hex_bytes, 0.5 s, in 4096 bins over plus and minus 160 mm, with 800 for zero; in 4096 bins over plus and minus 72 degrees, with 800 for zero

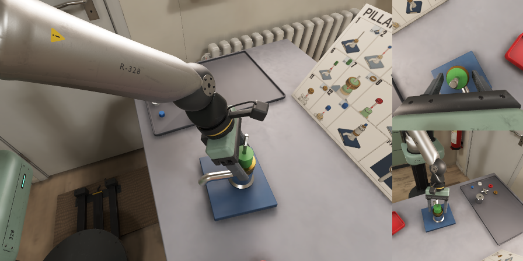R 68 430 268, 43 90 -8, -19 0 -98, 69. Base. Camera 530, -7 76 64, 100 9 0

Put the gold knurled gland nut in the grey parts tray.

8088067FC54E7FBD8C5EA800800800
